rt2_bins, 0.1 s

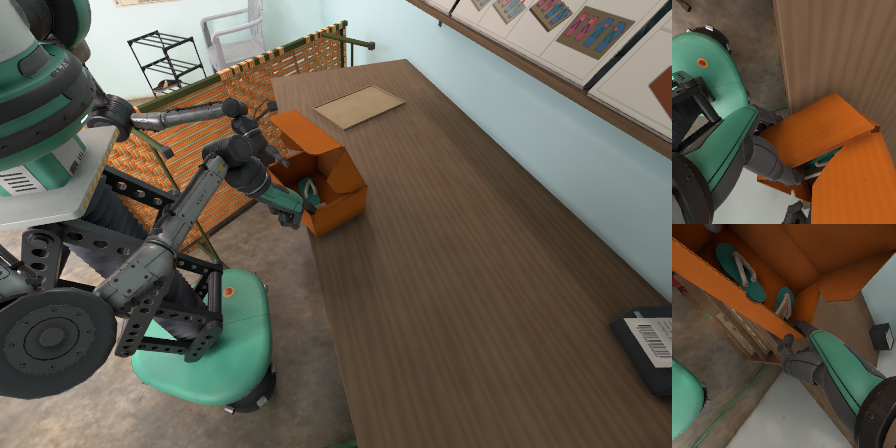R 380 -130 864, -20 -21 -96, 95 18 -24, 0, tips 38 83 86, 26 138 102, 5 40 64, -10 38 59, -21 38 54. L 415 90 841, 48 -85 -21, 11 -18 98, 81, tips 14 0 126, 21 -100 126, 4 -92 126, -13 -93 122, -28 -94 108. Base. Camera 410 -581 1369, 13 65 -75, 97 -25 -4

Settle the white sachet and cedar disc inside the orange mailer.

0 128 128 128 128 128 128 255 128 128 128 129 132 125 128 128 128 128 128 128 128 128 128 128 128 128 128 128 128 80 128 128 128 128 128 128 128 128 128 128 128 128 128 128 128 128 128 128
